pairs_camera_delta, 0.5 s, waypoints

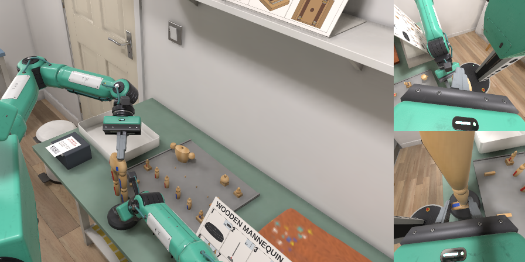R -245 251 1205, -53 19 83, 74 -38 56, 42. L -228 75 1090, 1 95 -32, -100 -1 -7, 0. Base. Camera 1795, 5 -80 -60

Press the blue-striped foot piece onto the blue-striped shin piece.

R: position x=+1 y=-6 z=-4 rotation rx=+0.4 ry=-0.1 rz=+0.2 grip=-10 | L: position x=+0 y=+5 z=+4 rotation rx=+0.4 ry=+0.0 rz=+0.2 | base forward=+0 left=+0 turn_left=+0.0
